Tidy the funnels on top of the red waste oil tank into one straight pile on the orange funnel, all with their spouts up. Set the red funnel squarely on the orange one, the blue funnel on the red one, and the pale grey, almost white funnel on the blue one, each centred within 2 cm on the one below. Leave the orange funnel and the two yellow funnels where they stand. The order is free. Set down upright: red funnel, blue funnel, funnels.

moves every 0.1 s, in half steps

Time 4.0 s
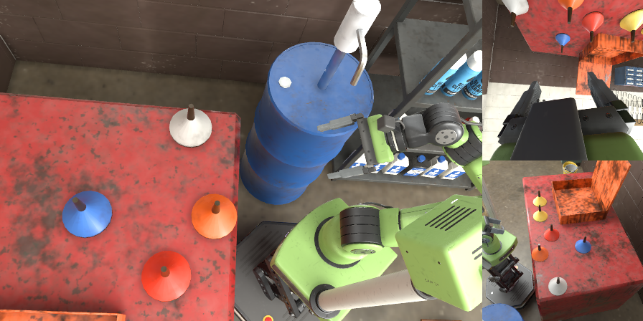C567 R567696336418557495521523405094e664689306

R500498500
R500502500
R500514500e500514500
R500528500e500530500
R500542500e500544500
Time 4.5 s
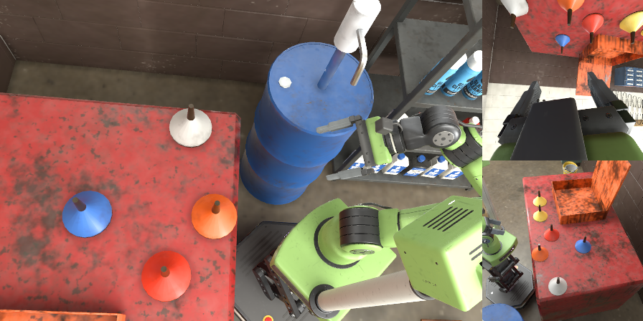C567 R567699335418557495521523405094e664691306

R500550500e501548498
R500550500e501546498
R499544502e500544500
R500540500e499542502
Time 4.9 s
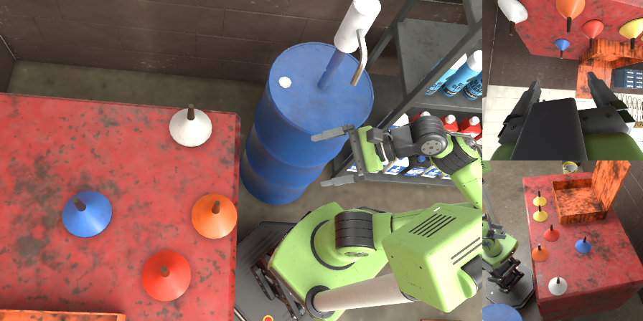C567 R567709335418557495521523405094e665701306

R500540500e500542500
R500538500e500542500
R500538500e499542502
R500540500e499544502
